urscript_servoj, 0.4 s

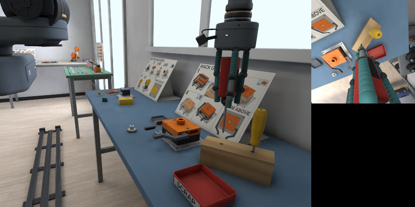R joints 26 -7 50 69 -20 72 -58, 641 -220 1060, 1 0 -100, 32 -95 0, 47. Torso joints 899. Base. Camera 229 -595 1199, 43 86 -29, 90 -44 2
servoj([0.4488, -0.1184, 0.8662, 1.1993, -0.3513, 1.2592, -1.0070])
rq_move(162)
set_torso([0.899])
set_base([0.000, 0.000, 0.0000])

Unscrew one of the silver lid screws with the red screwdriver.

servoj([0.4469, -0.1174, 0.8557, 1.1898, -0.3618, 1.2879, -1.0154])
rq_move(187)
set_base([0.000, 0.000, -0.0001])
